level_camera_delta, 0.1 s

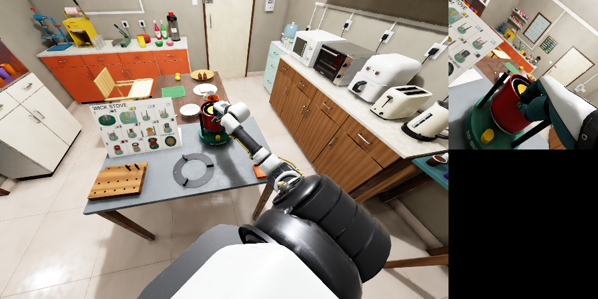R -38 501 666, -20 90 39, -47 -44 77, 0, tips 18 44 122, 21 55 126, 3 51 124, -13 51 121, -28 49 109. Base. Head -41 49. Camera 713, 0 76 65, 100 0 0

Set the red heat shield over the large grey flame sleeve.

R500496501500500500500t500499500i500501500m500501500r500501500l500501500 B500500500
